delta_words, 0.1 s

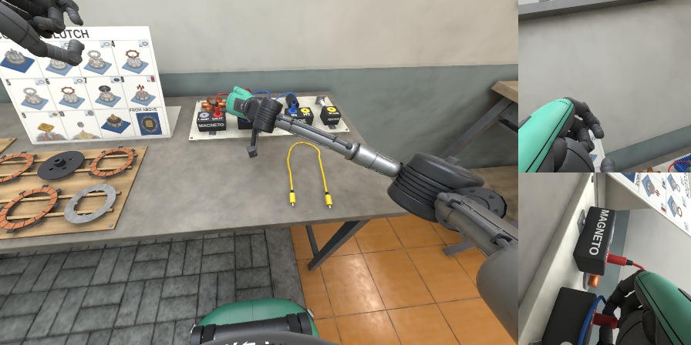R -43 340 554, 19 50 85, -95 -12 28, 0, tips 14 35 106, 19 56 108, 7 45 62, -10 43 56, -22 42 51. L -275 95 352, 45 66 60, 10 63 -77, 14, tips 17 -26 106, 17 -67 108, 7 -43 74, -10 -40 66, -21 -39 59. Base. Head -6 42. Camera 406, 1 77 63, 100 -2 0

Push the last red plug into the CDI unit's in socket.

R up 1 tipaway 0 close 1t504504498i501499497m500498507r500499503l501498503 L right 0 open 1t500500500i500499500m500500500r500500500l500500500 B500500500
